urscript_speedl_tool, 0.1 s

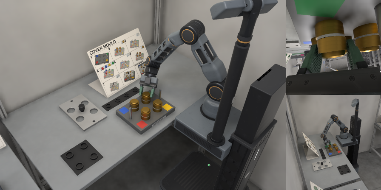R 26 1005 1173, -20 71 -68, 96 0 -29, 54. Base. Camera 1967, 0 65 76, 100 -1 0

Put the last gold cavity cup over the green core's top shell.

speedl(in_tool([0.000, 0.000, 0.000, 0.00, 0.00, 0.00]), a=5)
rq_move(76)
set_base([0.000, 0.000, 0.00])
